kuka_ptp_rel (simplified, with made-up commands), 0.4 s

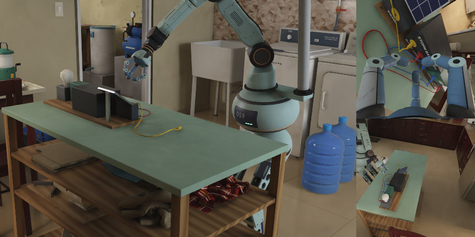R joints 43 27 103 76 36 -49, 513 -325 160, 67 6 -74, 44 -83 34, 29, tips 0 -22 133, 20 11 133, -19 12 133. Torso joints 255. Base. Camera 1652 1353 565, -63 -73 -28, -76 65 3

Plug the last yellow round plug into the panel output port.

PTP_REL {A1 -0.30, A2 -0.10, A3 -0.10, A4 -3.72, A5 1.76, A6 -1.86}
GRIP(15.5)
SET_thumb({thumb_x 0.0, thumb_y 5.9, thumb_z -3.0})
SET_index({index_x -8.2, index_y -5.1, index_z -4.9})
SET_middle({middle_x 8.6, middle_y -6.3, middle_z -5.1})
